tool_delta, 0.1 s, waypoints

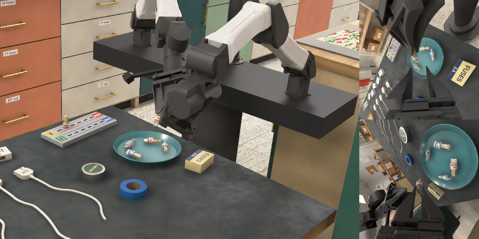R -7 587 1334, 7 55 -84, 42 74 52, 15. L 20 572 1279, -46 77 44, 87 49 5, 34. Camera 697, 3 41 91, 100 -8 0

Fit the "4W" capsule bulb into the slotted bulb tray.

R553496487490518530496 L502504508487496526500
